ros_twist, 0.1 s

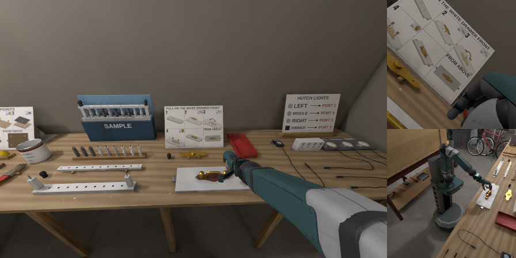R 499 125 967, 32 8 -94, 91 23 33, 26, tips 15 18 124, 15 75 125, 6 44 74. Base. Head 12 31. Camera 28 191 1453, 84 17 -52, 20 -98 0

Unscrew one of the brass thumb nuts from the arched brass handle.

twist: {linear: {x: 0.054, y: -0.015, z: -0.061}, angular: {x: -0.15, y: 0.59, z: -0.06}}
gripper: {position: 0.026}
thumb: {thumb_x: -0.001, thumb_y: 0.011, thumb_z: 0.000}
index: {index_x: 0.000, index_y: 0.000, index_z: 0.000}
middle: {middle_x: 0.000, middle_y: 0.000, middle_z: 0.000}
cmd_vel: {linear: {x: 0.000, y: 0.000}, angular: {z: 0.00}}
head: {pan: 0.00, tilt: 0.00}
